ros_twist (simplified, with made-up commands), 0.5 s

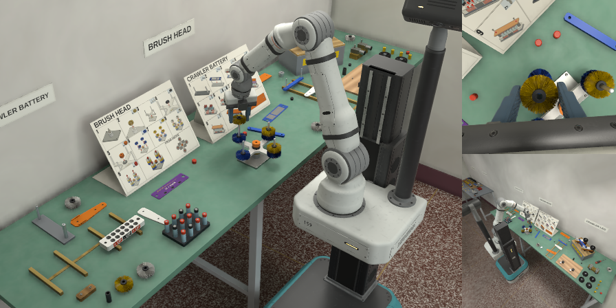R -35 -488 144, -12 -16 -98, -79 61 0, 51. Base. Camera 1353 613 1239, -63 -52 -58, -63 77 0

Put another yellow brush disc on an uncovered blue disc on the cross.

twist: {linear: {x: 0.000, y: 0.001, z: -0.022}, angular: {x: 0.00, y: 0.00, z: 0.00}}
gripper: {position: 0.047}
cmd_vel: {linear: {x: 0.000, y: 0.000}, angular: {z: 0.000}}
